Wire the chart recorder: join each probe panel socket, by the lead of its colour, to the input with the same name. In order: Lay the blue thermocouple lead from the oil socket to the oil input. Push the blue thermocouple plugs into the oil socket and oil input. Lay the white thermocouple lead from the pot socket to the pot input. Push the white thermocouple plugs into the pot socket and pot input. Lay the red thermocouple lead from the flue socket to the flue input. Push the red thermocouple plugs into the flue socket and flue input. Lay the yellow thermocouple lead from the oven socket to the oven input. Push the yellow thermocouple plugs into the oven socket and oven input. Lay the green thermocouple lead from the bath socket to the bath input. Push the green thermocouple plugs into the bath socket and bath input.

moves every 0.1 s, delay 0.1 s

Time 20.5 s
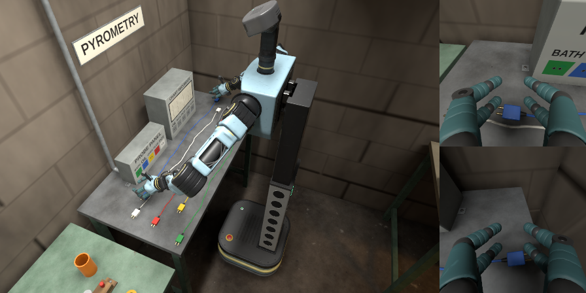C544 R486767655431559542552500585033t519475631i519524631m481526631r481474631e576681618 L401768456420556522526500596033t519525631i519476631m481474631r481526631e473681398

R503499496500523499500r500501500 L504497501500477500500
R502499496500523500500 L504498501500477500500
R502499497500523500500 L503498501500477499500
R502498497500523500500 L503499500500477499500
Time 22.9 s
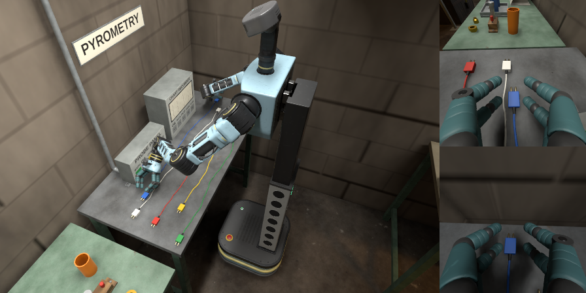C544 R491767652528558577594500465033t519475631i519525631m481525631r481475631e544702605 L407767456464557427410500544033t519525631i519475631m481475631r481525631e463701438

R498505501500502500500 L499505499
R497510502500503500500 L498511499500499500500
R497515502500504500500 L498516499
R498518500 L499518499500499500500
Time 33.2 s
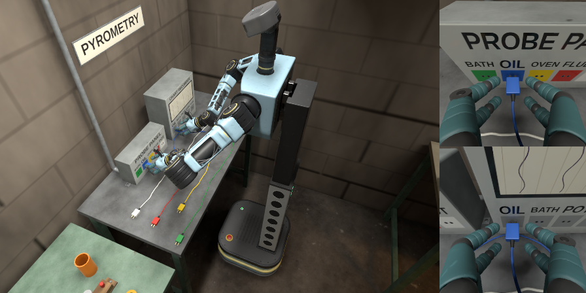C544 R441764560424557532539501592038t519473631i519527631m481527631r481473631e519692597 L411764490425557533540500592038t519527631i519473631m481473630r481527630e464687411

hold
hold
R502499500 L503500499
hold
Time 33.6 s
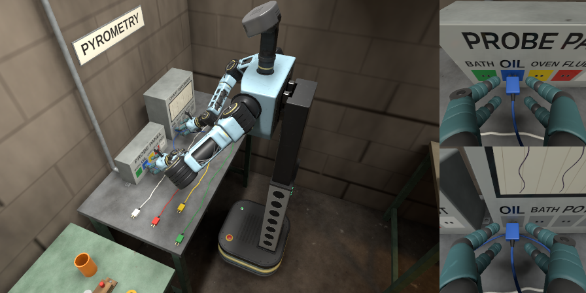C544 R441764560424557532539501592038t519473631i519527631m481527631r481473631e519692597 L411764490425557533540500592038t519527631i519473631m481473630r481527630e464687411

L502499500
hold
hold
hold
Lt500494500i500506500m500513501r500487501
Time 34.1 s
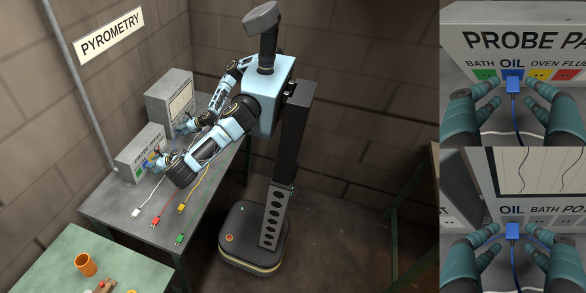C544 R441764559424557532539501592038t519473631i519527631m481527631r481473631e519692597 L411764489425557533540500592038t519527631i519473631m481473630r481527630e464687411

hold
Lm500514500r500486500
Lm500512498r500487498
Lm500509499r500491499
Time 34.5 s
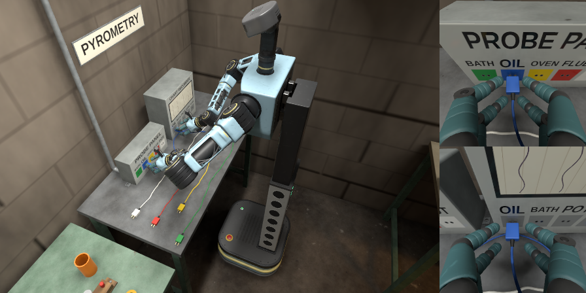C544 R441764559424557532539501592038t519473631i519527631m481527631r481473631e519692597 L411763489425557533540500592027t519521631i519479631m481487631r481514631e464687411

hold
Lm500505499r500494499
Lm500508497r500491497
Lm500511496r500488496
Lm500513495r500487494
Lm500515493r500485492
Lm500518492r500483491
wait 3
Rt500506500i500494500m500487501r500514500
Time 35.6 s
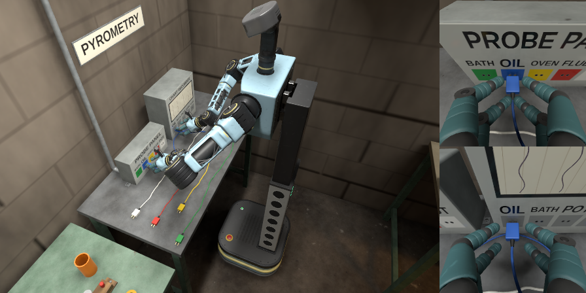C544 R441764559424557532539501592038t519473631i519527631m481527631r481473631e519692597 L411763489425557533540500592026t519521631i519479631m481491631r481509631e464687411

Rm500486501
Rt500505500m500485500r500515500
Rm500488499r500512499
hold
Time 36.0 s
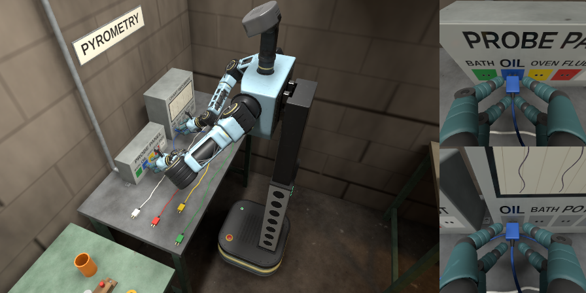C544 R441764559424557532539501592028t519478631i519522631m481514632r481485631e519692597 L411763489425557533540500592026t519521631i519479631m481492631r481509631e464687411

Rm500495499
Rm500494498r500507498
Rm500491496r500510496
Rm500489495r500513495
Rm500487493r500515493
Rm500484492r500516492
Rm500482490r500518490
hold
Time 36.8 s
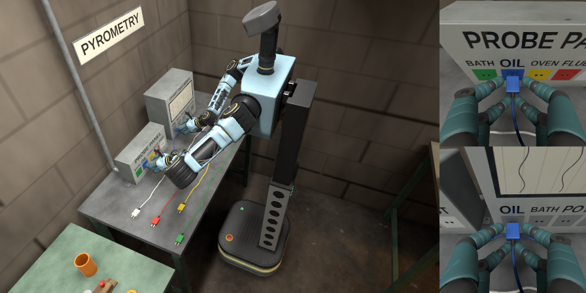C544 R441764559424557532539501592026t519479631i519521631m481509631r481492631e519692597 L411763489425557533540500592026t519521631i519479631m481492631r481509631e464687411

R500500500
R497500502 L496500502
R492499504 L492500504
R488499506 L488499506
R484499508 L484499508
R482501509m500496499r500503499 L481500509
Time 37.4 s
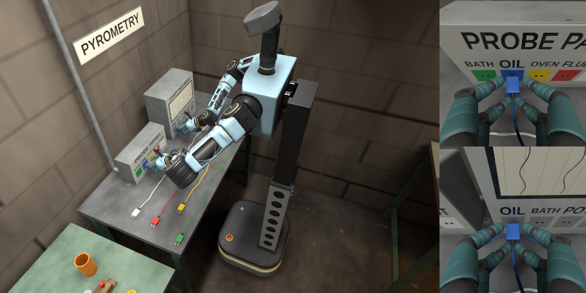C544 R440763560425558531539501592026t519479631i519521631m481509630r481492630e518692596 L411763490425557533540500592026t519521631i519479631m481492631r481509631e464687412

R480501510m500493499r500505499 L480502509m500503498r500494498
R479502511m500491499r500507499 L480501509m500505497r500492497
R479501510501500501500m500488499r500509499 L479501510m500507496r500490496e494499510
Rr500511498 L479501509m500510496r500488495e493497509
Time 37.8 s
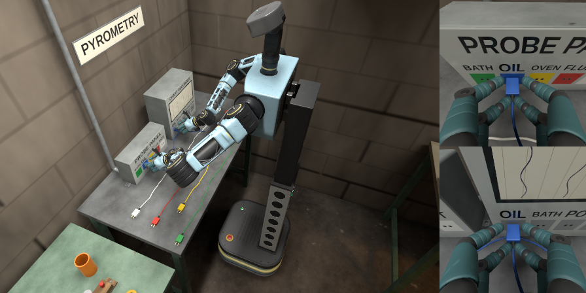C544 R439764560425559531539500592026t519479631i519521631m481509630r481491631e517692595 L409763491425558533540500592026t519521631i519479631m481491630r481508630e463687414

R479501510m500487498r500513497 Lm500514496r500487495e494496507
R484501508 L485500506m500513498r500486496
R490501506 L491500503
R495501503 L496500501
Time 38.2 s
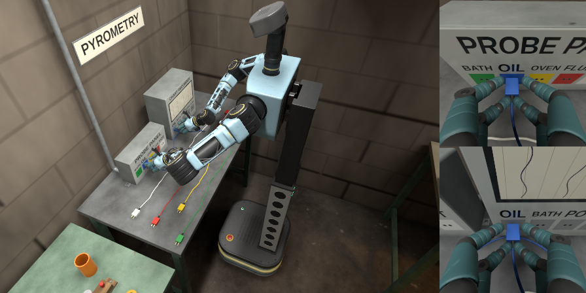C544 R439763560426559531538500592026t519479631i519521631m481509632r481491632e517691595 L409763491426559533540500592026t519521631i519479631m481490630r481508630e461686415

R499501501 L500500500
R502501500m500497496r500504496 L502501499m500504498r500498498
R503501499m500499496r500502496 L504501498m500507496r500496496
R503500499m500500496r500501496 Lm500510495r500494495
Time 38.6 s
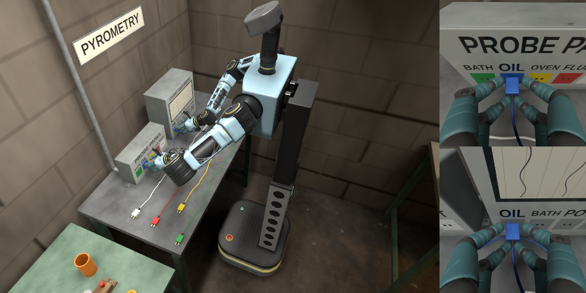C544 R439763560425558531539500592026t519479631i519521631m481509633r481491633e518692596 L409763490425558533540500592026t519521631i519479631m481490632r481508632e462685413

Rm500496495r500504495 L504500499m500512494r500491494
Rm500491495r500508495 Lm500513494r500488494
Rm500488495r500510495 Lm500515493r500485493
R503499500
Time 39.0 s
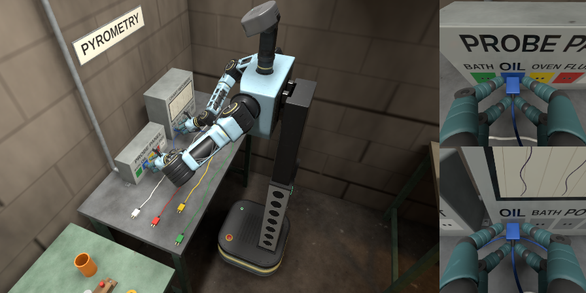C544 R439764560425558532539500592026t519479631i519521631m481509629r481491629e518692596 L409764490425557533540500592026t519521631i519479631m481492630r481509630e462685412

Rt500497500i500503500m500513502r500487502 Lt500503500i500497500m500486500r500513501
R504499499m500520502r500480502 Li500496500m500480500r500520501
R504497499500501500500t500497500m500521502r500480502 L505497498m500478500r500522501
R505491498500503500500m500509501r500492501 L504492498500498500500m500490500r500509500
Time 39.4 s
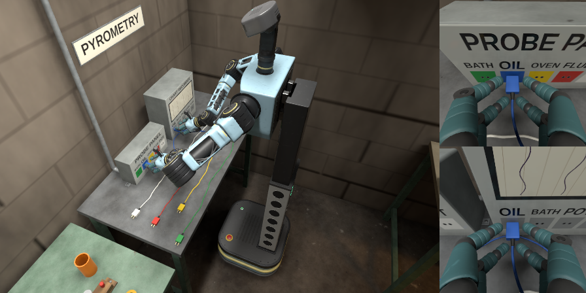C544 R440764560424557532539500592030t519477631i519523631m481517630r481482631e519692596 L410764490425557533540500592030t519523631i519477631m481483631r481517631e463685412

R506484498500506500500m500501500r500499500 L505485497500495500500m500499500r500501500
R512475500500511500500r500503500 L507478494500491500500m500503500r500497500
R518472504500515500500m500498500 L509473490500487500500
R522476511500519500500 L507477484500484501500
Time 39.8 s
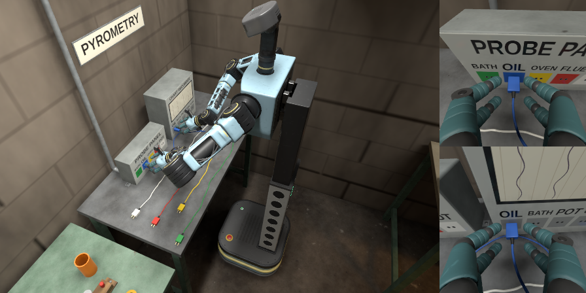C544 R442759559427557537545500589033t519475631i519524631m481526631r481474631e518692597 L412759489423557529535500594033t519524631i519475631m481474631r481526631e463684411

R524485520500521500500 L503483480500482501500
R524494527500522500500 L498492476500480500500
R524500531500522500500 L495497475500480500500
R523502532500523500500 L493501475500480500500
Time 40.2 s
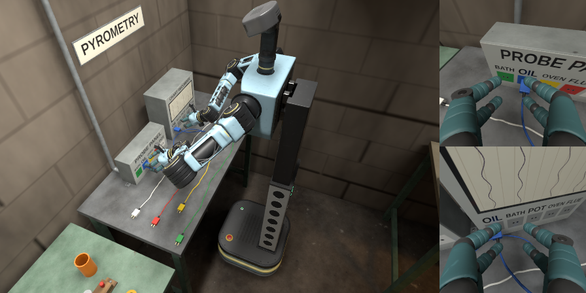C544 R450753565437558552564500577033t519475631i519524631m481525631r481476631e520692598 L413753481419557513515500599033t519524631i519475631m481475631r481525631e464683409

R524503533500523500500 L493502474500480500500
R524502532501523500500 L493501474500480500500
R524502532501522500500 L493501474499480500500
R524502532500522500500 L493502474499480500500
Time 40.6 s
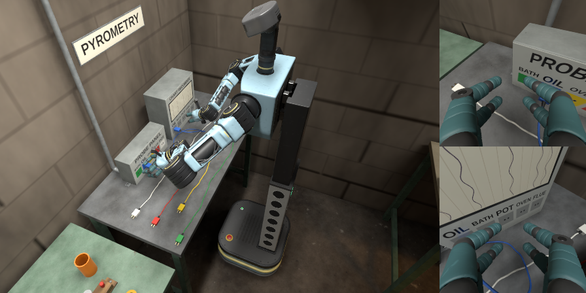C544 R458754577454558567583501556033t519475631i519524631m481525631r481476631e523694599 L410753472418557493491499600033t519524631i519475631m481475631r481525631e464684410

R524502532500522500500 L493502474500480500500
R524502532500522500500 L493502474500480500500
R524502532500522500500 L493501474500480500500
R524502531500522500500 L493501474500480500500
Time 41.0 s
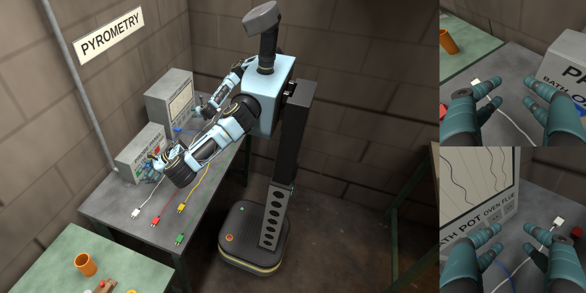C544 R467754589473558577595500533033t519475631i519524631m481525631r481476631e527695601 L407754462422557473467499594033t519524631i519475631m481475631r481525631e463685411

R524502532500522500500 L493501474500480500500
R524502532500522500500 L493502474500480500500
R524502532500522500500 L493502474500480500500
R524503531500522500500 L493504474500480500500
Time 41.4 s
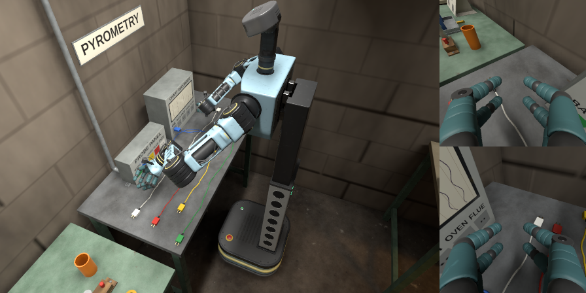C544 R475755600494558581600501506033t519475631i519524631m481525631r481476631e531695604 L405755452431557456445499584033t519524631i519475631m481475631r481525631e463686413

R524504531500522500500 L493505474500480500500
R523508531500522500500 L493508474500480500500
R524512530500522500500 L493511474500480500500
R523518529500521500500 L494516475500480500500
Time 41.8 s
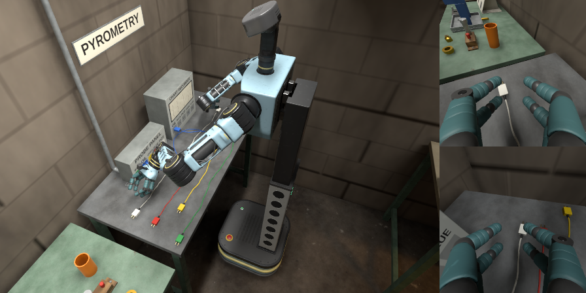C544 R484757611516559579598501479033t519475631i519524631m481525631r481476631e534696606 L402757442444558440427499568033t519524631i519475631m481475631r481525631e462688415

R522522527500520500500 L495520476500482500500
R518521522500516500500 L497520481500485500500
R514518515500512500500 L498517486500489500500
R509511508 L500510492500493500500
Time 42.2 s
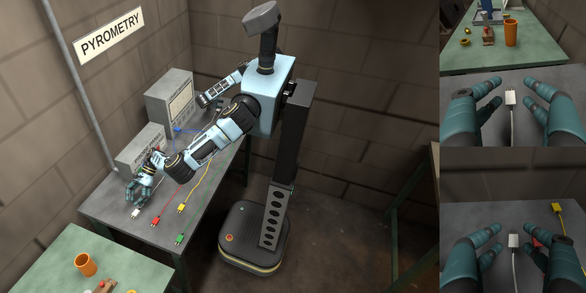C544 R491764621535558573590500456033t519475631i519524631m481525631r481476631e536697605 L400764434459558429413500550033t519524631i519475631m481475631r481525631e462692420

hold
hold
hold
hold
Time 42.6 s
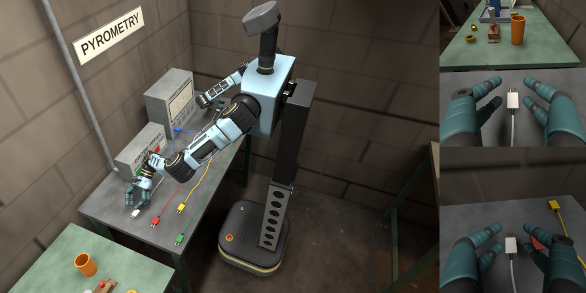C544 R494767623539558571587500451033t519475631i519524631m481525631r481476631e536698604 L400767432464558427410500544033t519524631i519475631m481475631r481525631e462693423

hold
hold
L500499500
L499499500
R500500500
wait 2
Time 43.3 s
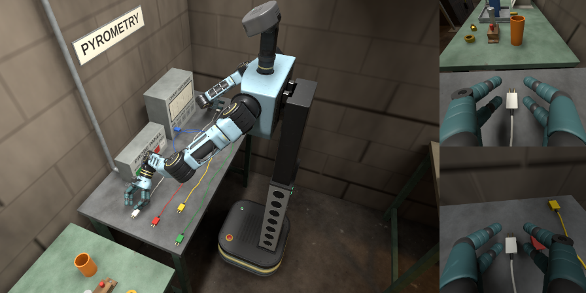C544 R493767623539558571587500451033t519475631i519524631m481525631r481476631e536698604 L399767432464558427410500544033t519524631i519475631m481475631r481525631e462693423

hold
R501505500500498500500 L502505499
R501510501500496500500 L502511499
R501516502500495500500 L503517500
R501518502500496500500 L502519501500501500500
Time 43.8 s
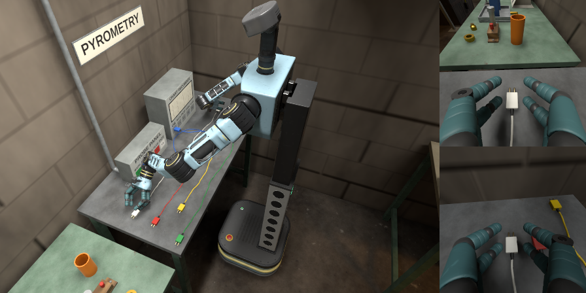C544 R493769623538558572588500453033t519475631i519524631m481525631r481476631e536699604 L399768432464557427410500544033t519524631i519475631m481475631r481525631e462694424

R501517500 L502517500
R501513500 L501514500
R501508500
hold
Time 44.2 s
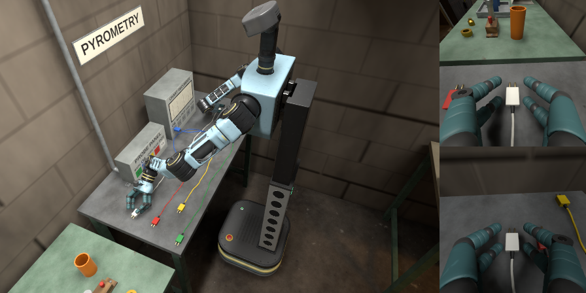C544 R493775624536558573590500456033t519475631i519524631m481525631r481476631e535701602 L400774432463557427411500545033t519524631i519475631m481475631r481525631e462697427

L502500500
hold
hold
Lm500508500r500492500
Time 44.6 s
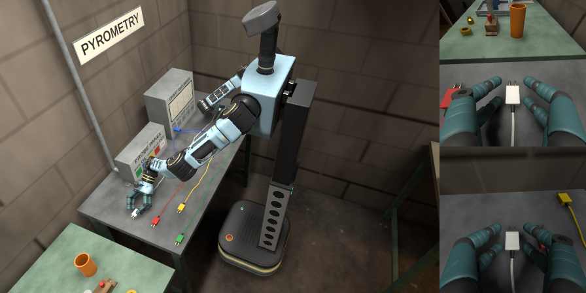C544 R493776624536558573590500456033t519475631i519524631m481525631r481476631e535701601 L400775432463557427411500545033t519524631i519475631m481475631r481525631e463697428

Lm500520496r500480495
Lm500524491r500476491
Lm500523490r500477490
hold
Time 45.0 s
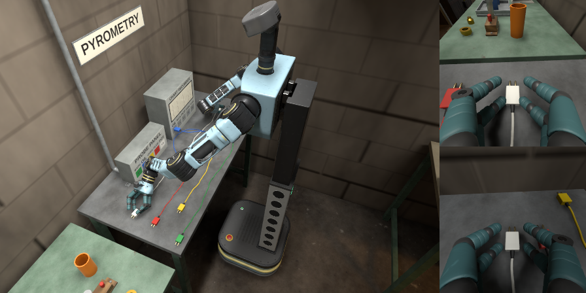C544 R493776624536558573590500456033t519475631i519524631m481525631r481476631e535701601 L400776432463557427411500545033t519524631i519475631m481482630r481518630e463697428

Lm500523490
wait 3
Rm500487501r500514500
Rm500476491r500524491
Rm500476491r500524491
Rm500477490r500523490
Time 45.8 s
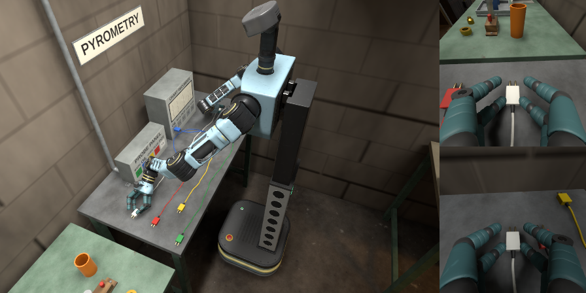C544 R493776624536558573590500456033t519475631i519524631m481519632r481482631e535701601 L400776432463557427411500545033t519524631i519475631m481483630r481518630e463697428

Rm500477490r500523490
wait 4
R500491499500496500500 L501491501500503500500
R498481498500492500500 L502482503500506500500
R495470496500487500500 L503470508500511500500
